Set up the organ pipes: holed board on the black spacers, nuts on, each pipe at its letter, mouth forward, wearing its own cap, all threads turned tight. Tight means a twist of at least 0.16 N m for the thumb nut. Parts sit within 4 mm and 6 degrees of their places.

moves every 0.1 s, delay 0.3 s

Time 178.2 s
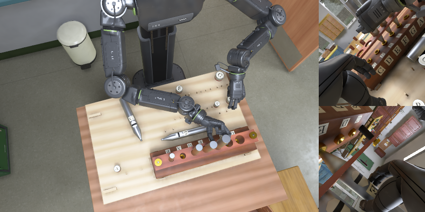C571 R561734291523500403597501523031t512517605i520560605m506560605r492534548l482534544e457726350 L578748340503599484496516599047t512490605i520431606m506430605r492467555l482468550e624719428

Rt500501500r500500505l500499505
hold
hold
R497499510r500500502
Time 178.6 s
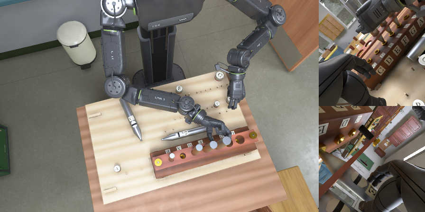C571 R561734291523500403597501523036t513515605i520563606m506563605r492534550l482533546e457726350 L578748340503599484496516599047t512490605i520431606m506430605r492467555l482468550e624719428

R494499520
R490500527499497502500
R487500529497494505500
R481502525495490509500
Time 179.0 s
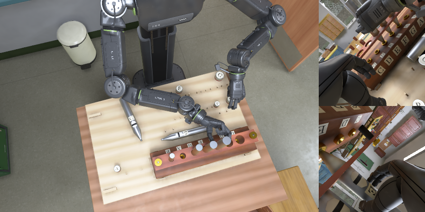C571 R561734291523500403597501523035t513515605i520563606m506563605r492534554l482533550e457726350 L578748340503599484496516599047t512490605i520431606m506430605r492467555l482468550e624719428

R476504520493486512500
R472505515493483515500
R470505512492482516500
R469505511492482516500
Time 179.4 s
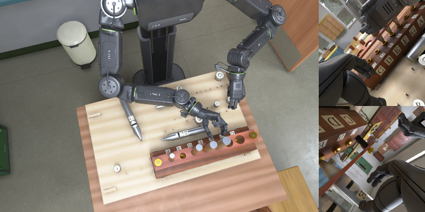C571 R557734300528499404596506528035t513515605i520563606m506563605r492534555l482533550e450726350 L578748340503599484496516599047t512490605i520431606m506430605r492467555l482468550e624719428

R469506510492482515500
R469505510492482515500
R469506509492482516500
R468506508492482516500
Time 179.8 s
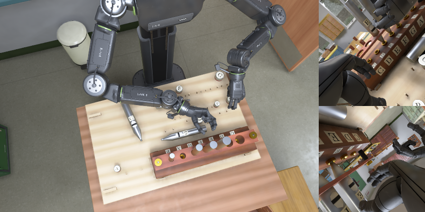C571 R549736305547497412586526545035t513515605i520563606m506563605r492534555l482533550e437716347 L578748340503599484496516599047t512490605i520431606m506430605r492467555l482468550e624719428

R469506507492482516500 L498500500
R469505507492482516500 L490501497499499500500
R469505507492482516500 L479503492498498500500
R469505507492482516500 L464506485497496500500
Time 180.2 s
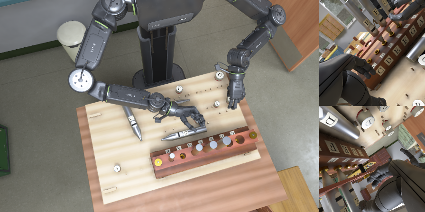C571 R539738309564498424569545557035t513515605i520563606m506563605r492534555l482533550e427704345 L578748340503599484496516599047t512490605i520431606m506430605r492467555l482468550e624719428

R469505506492483516500 L451508478495494500500
R470505505492483515500 L445510476495494500500e455532459
R472505505493484515500 L443510475494494500500e466508450
R474505505493484515500 L442512476495494500500e484466431
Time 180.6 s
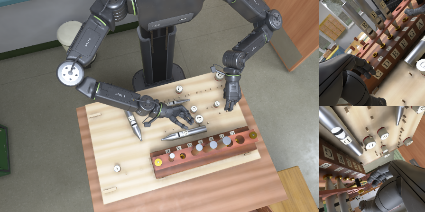C571 R530741311579504438547561564035t513515605i520563606m506563605r492534555l482533550e421691345 L573749337503598482494518598047t512490605i520431606m506430605r492467555l482468550e620724423

R474505505493484515500 L443514475494494500500e488431413
R474505505492484515500 L450518474494493500500e475420411
R472505505492483515500 L455523472494492499500e458435424
R472505506492483515500e496486504 L462524473495493499500e450461446
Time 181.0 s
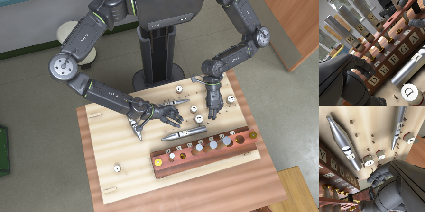C571 R520743314588513453523573565035t513515605i520563606m506563605r492534555l482533550e418682346 L553753328504597477487523596047t512490605i520431606m506430605r492467555l482468550e609728406

R472505507492483516500e494493504 L472524479496494499500e456488468
R472505507492483516500e493498505 L483519487497496500500e471502485
R473505507491482517500e491502506 L493512494
R474506507491482517500e494502504
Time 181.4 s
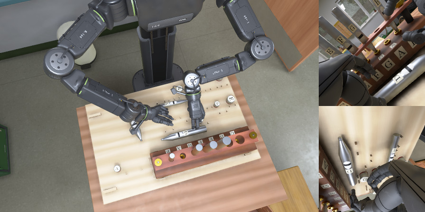C571 R511745315592525469498580559035t513515605i520563606m506563605r492534555l482533550e417675347 L536760318507595471480530593047t512490605i520431606m506430605r492467555l482468550e598707379

R474506506492482517500e494503504
R473506506492482516500e494503504
R473506506492483516500e496499503
R473507506491483516500e496498503
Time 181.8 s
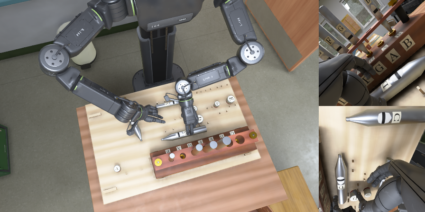C571 R502748318591539485472583548035t513515605i520563606m506563605r492534555l482533550e413675349 L532765314509595469476532592047t512490605i520431606m506430605r492467555l482468550e591707376

R474507507491483516500e496500503
R475507507491482516500
R475507507492482516500
R475507506492482516500e497502502
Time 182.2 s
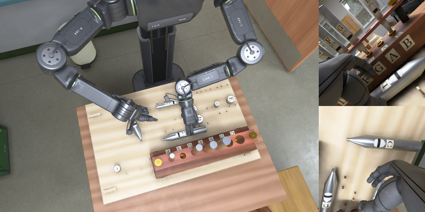C571 R493750320585553497451580534035t513515605i520563606m506563605r492534555l482533550e411675351 L532765314508595469476532592047t512490605i520431606m506430605r492467555l482468550e590707376

R474508506492483516500e496504503
R475509507492483516500
R475509507492483516500
R476509507492482516500
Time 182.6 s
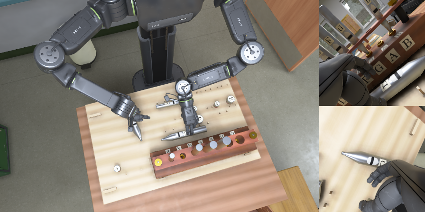C571 R483754322572569508430571511035t513515605i520563606m506563605r492534555l482533550e410675352 L532765314508595469476532592047t512490605i520431606m506430605r492467555l482468550e590707376

R476510507491482516500
R477511507491482516500
R478512507491483516500
R482513506493485514500
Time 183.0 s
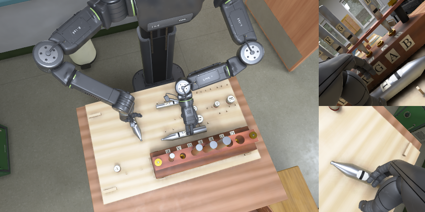C571 R473758324556582514419557490035t513515605i520563606m506563605r492534555l482533550e408676353 L532765314508595469476532592047t512490605i520431606m506430605r492467555l482468550e591708376

R487512505494488512500
R493510503496491508500
hold
R500502502499498502500
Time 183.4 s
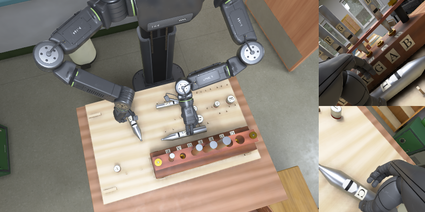C571 R465762326537592515414540468035t513515605i520563606m506563605r492534555l482533550e408676353 L532765314508595469476532592047t512490605i520431606m506430605r492467555l482468550e591708376

R500500502
hold
hold
hold
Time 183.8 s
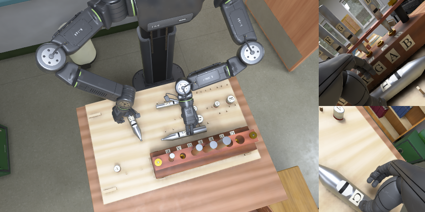C571 R463765326530594514415533460035t513515605i520563606m506563605r492534555l482533550e410676352 L532765314508595469476532592047t512490605i520431606m506430605r492467555l482468550e591708376

hold
R502499502
L502500502
R502499502
hold
L501499501
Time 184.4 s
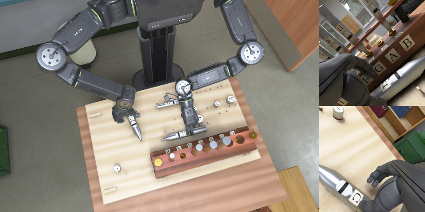C571 R463765326529595514415533460035t513515605i520563606m506563605r492534555l482533550e410677352 L532765314508595469476532592047t512490605i520431606m506430605r492467555l482468550e591708376

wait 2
L502506498
L502513495
L503520493
L503523493
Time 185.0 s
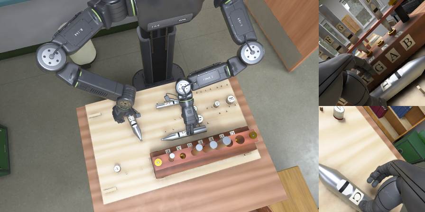C571 R463765327529595514415533460035t513515605i520563606m506563605r492534555l482533550e410677352 L532765314508595469476532592047t512490605i520431606m506430605r492467555l482468550e591708376

L503521494e492508501
L502517495
L502510497
L501505500
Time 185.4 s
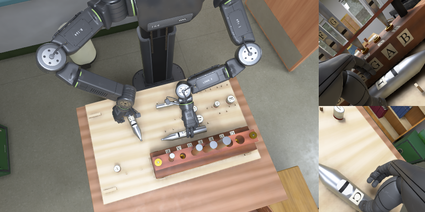C571 R463765327529595514415533460035t513515605i520563606m506563605r492534555l482533550e410677352 L533771312508595469476532592047t512490605i520431606m506430605r492467555l482468550e589711376

hold
hold
Lt501501500
hold
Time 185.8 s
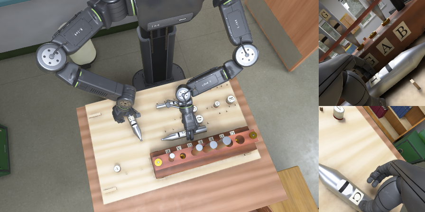C571 R463765327529595514415533460035t513515605i520563606m506563605r492534555l482533550e410676352 L533775310508595469476532592047t512491604i520431606m506430605r492467555l482468550e588712376

Lt501502500
hold
L501501501499500500500t501495500i500505500m500505500
Lt500495500
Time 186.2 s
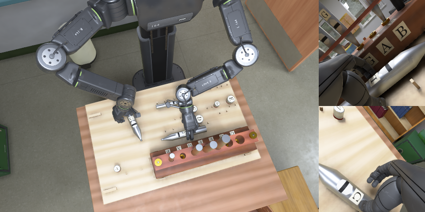C571 R463765327529595514415533460035t513515605i520563606m506563605r492534555l482533550e410676352 L533775310508595469476532592047t512490604i520431606m506430605r492467555l482468550e588712376

Li500505500m500505500
Lt500495500i500506500m500505500
Li500506500m500505500
Lt500496500i500506500m500505500
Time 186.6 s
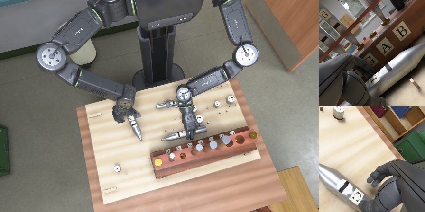C571 R463765327529595514415533460035t513515605i520563606m506563605r492534555l482533550e410676352 L533776310508595469476532592042t512489604i520435606m506434605r492467555l482468550e588712376

Lt500496500i500507499m500505500
Lt500501500i500501499m500505500
Lt500499500i499502499m499500500
Lt501493499i499505499m500502499l500500499
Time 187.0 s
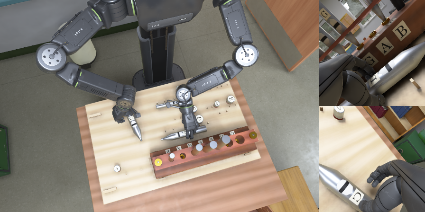C571 R463765326529595514415533460035t513515605i520563606m506563605r492534555l482533550e410676352 L533776310508595469476532592032t512485604i520440606m505439605r492467555l482468550e588712377

Lt501485498i499509499m500505498r500500498l501500498
Lt502481496i499511498m500508497
Lr500500497l501499498
Lt501481495i498512497m499509497l501500498
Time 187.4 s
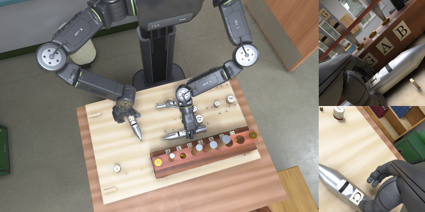C571 R463765327529595514415533460035t513515605i520563606m506563605r492534555l482533550e410676352 L533776310508595469476533592031t512485604i520442605m505441605r492467555l482468550e588712377

Lr500500498
Lr500500498l500500498
hold
Li499511497r500500498l500500498
Rt500498500i500502500m500502500 L501498501
Rt500492500i500508500m500508500 L501491501r500500498l500499498
L500482501
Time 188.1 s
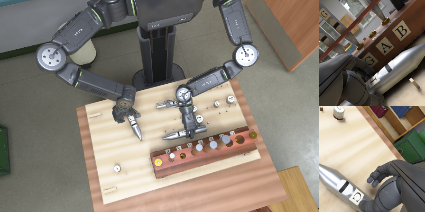C571 R463765326529595514415533460035t513515605i520563606m506563605r492534555l482533550e410676352 L533776310508595468476533592028t512484604i520443606m505442605r492467551l482467546e588712377

L501475501499501498500
L502472502498503496500r500499499l500499499
L504471503495507492500e508481496
L507471503492510488500e510478496
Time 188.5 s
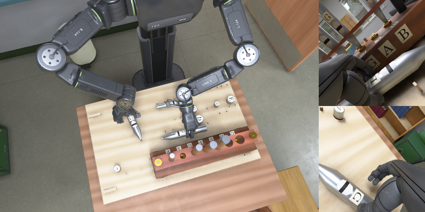C571 R463765326529595514415533460049t513509605i520570606m506570605r492534555l482533550e410676352 L533773310508595468476533592028t512484604i520443606m505442605r492467549l482466544e588711376

L510471503491513485500
L512471504490514483500r500499499
L514472504490514483500
L515472504490514483500
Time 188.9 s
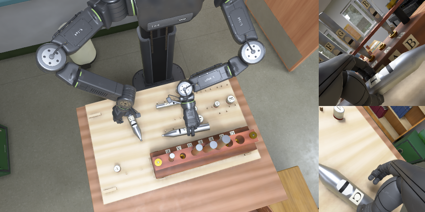C571 R463765327529595514415533460051t513508605i520571606m506571605r492534555l482533550e410676352 L535763310515591462488540591028t512484604i520443606m505442605r492466548l482465543e591706375

L516472503490513483500
L516473503490514483500t502481496r499499500e516474504
L516474503490514483500e518478507
L516474503490514483500e523487513
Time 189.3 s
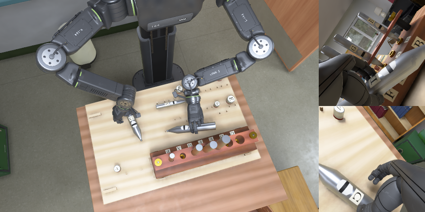C571 R463765327529595514415533460051t513508605i520571606m506571605r492534555l482533550e410676352 L540753311525582448512550586028t512484604i520443606m505442605r492465547l482465543e597698376

L517474502490514483500e526495518
L518474502490514483500e525495519
L519474502489514483500
L518474501489514483500
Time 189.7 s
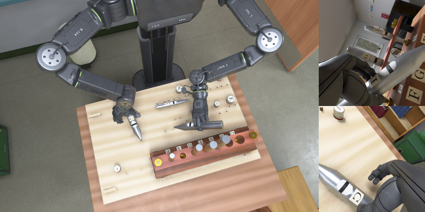C571 R463765326530595514415533460051t513508605i520571606m506571605r492534555l482533550e410676352 L545744311531570435536555576028t512484604i520443606m505443605r491464547l482465543e603691378

L518474501490514483500
L519475500490514483500
L520475500490514483500
L520475499490514484500
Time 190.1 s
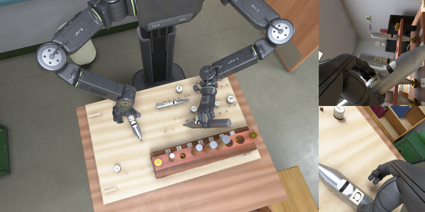C571 R463765327529595514415533460051t513508605i520571606m506571605r492534555l482533550e410676352 L551735311532554422558554561028t512484604i520443606m505443605r491464547l482465543e612688385

L520475498490514484500e520491524
L520476497490514483500t502480495m500507498
L521476496490513483500
L521476495489514483500
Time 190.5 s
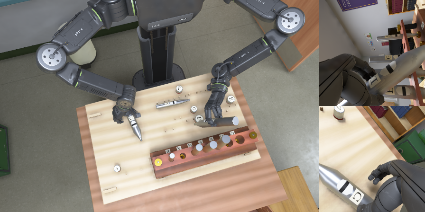C571 R463765327529595514415533460051t513508605i520571606m506571605r492534555l482533550e410676352 L557726310527539412577546544028t512484604i520443606m505443605r491464547l482465543e618681392

L521477493489514483500
L521479490489514483500
L522482486490514483500e505497509
L521485483490513483500
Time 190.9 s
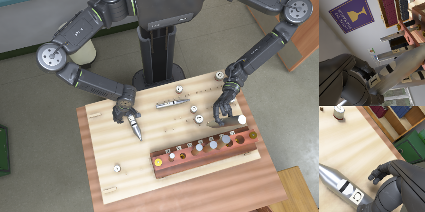C571 R463765327529595514415533460051t513508605i520571606m506571605r492534555l482533550e410676352 L564718308518523404591533526028t512484604i520443606m505442605r491464547l482465543e624678400

R500500501 L518492479490513483500
L513500477491512484500
L508505480492511486500
L503506485494508489500
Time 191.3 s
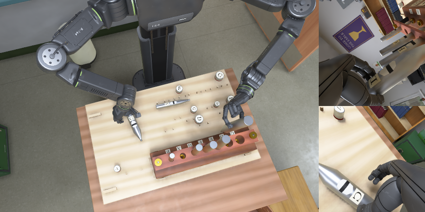C571 R463765327529595514414533460051t513508605i520571606m506571605r492534555l482533550e410676352 L570712302506509401598517507028t512484604i520443606m505442605r491464547l482465543e627677405

L501504492497505493500
hold
hold
hold
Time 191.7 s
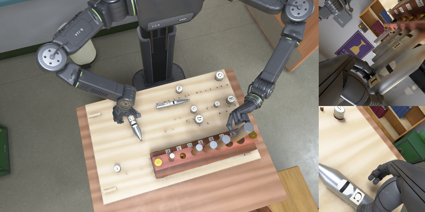C571 R463765326529595514414533460051t513508605i520571606m506571605r492534555l482533550e410676352 L573713295495501400600501495028t512484604i520443606m505442605r491464547l482465543e624675399

hold
hold
hold
L499499502
L498499502
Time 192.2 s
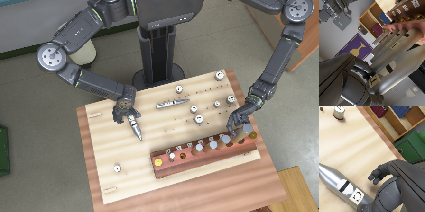C571 R463765327529595514414533460051t513508605i520571606m506571605r492534555l482533550e410676352 L573713295494500400600500494028t512484604i520443606m505442605r491464547l482465543e623675398

hold
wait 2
R502506502 L498506501500499501500
R504513504 L498514500501498502500
R507520505 L498523499
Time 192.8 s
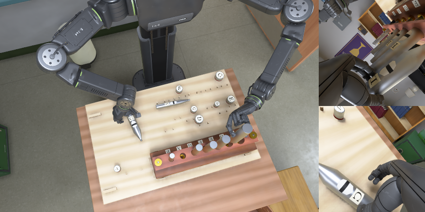C571 R463765327529595514414533460051t513508605i520571606m506571605r492534555l482533550e410676352 L573713295494500400600500494028t512484604i520443606m505442605r491464547l482465543e623675398

R508523505 L499528499
R507522504 L499529500500499501500
R505518504 L499527502
R503511503 L499523502
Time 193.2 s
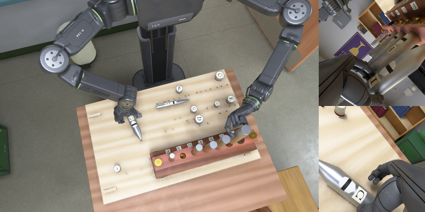C571 R464769327529595514414532460051t513508605i520571606m506571605r492534555l482533550e412678350 L572717294495501400600501495028t512484604i520443606m505442605r491464547l482465543e622678397

L500519502
L500515502
L499512502
hold
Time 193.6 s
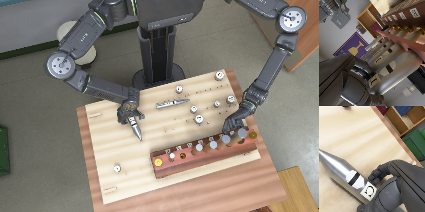C571 R466775328529595514414533460051t513508605i520571606m506571605r492534555l482533550e415681348 L572726294496501400600502496028t512484604i520443606m505442605r491464547l482465543e621684395

R500500501500500500500 L500503501
hold
hold
Rt500503500i500497500m500497500 Lt503485497i499508498m500506498
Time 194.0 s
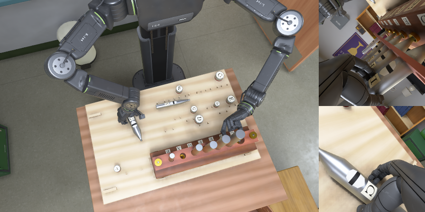C571 R466775328529595514414532460051t513508605i520571605m506571605r492534555l482533550e416681348 L572731294496501400600502496028t512484604i520443606m505442605r491464547l482465543e620686394

Rt500506500i500495500m500495500 Lt501495499i500503499m500502499
Rm500495500 Lt500501500i500499500m500499500
Rt500505500i500495500m500495500 Lt500501500i500499500m500499500
Rt500504500i500495500m500495500 Lt500501500i500498500m500498500
Rt500504500i500495500m500495500 Lt500502500i500498500m500497500
